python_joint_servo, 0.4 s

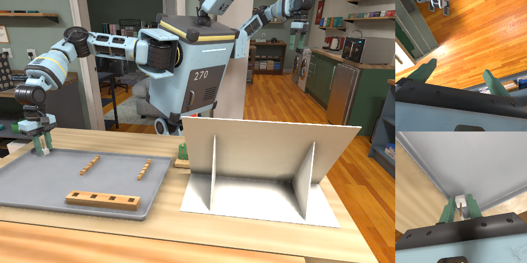R joints 93 141 -115 88 105 -57 104, -95 -722 892, 0 0 -100, 27 -96 0, 29. L joints 19 119 18 109 124 -97 26, 347 432 1229, 0 0 -100, 0 100 0, 110. Torso joints 473. Base. Camera 918 -953 1339, -62 68 -40, 73 68 1
right.servo_j([1.629, 2.462, -2.013, 1.531, 1.828, -0.993, 1.821])
right.gripper.move(0.029)
left.servo_j([0.326, 2.078, 0.321, 1.901, 2.165, -1.694, 0.447])
left.gripper.move(0.110)
torso.move(0.473)
base.move(0.000, 0.000, 0.000)

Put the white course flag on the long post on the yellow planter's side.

right.servo_j([1.653, 2.447, -2.044, 1.511, 1.822, -0.977, 1.809])
right.gripper.move(0.000)
left.servo_j([0.325, 2.086, 0.327, 1.905, 2.171, -1.692, 0.454])
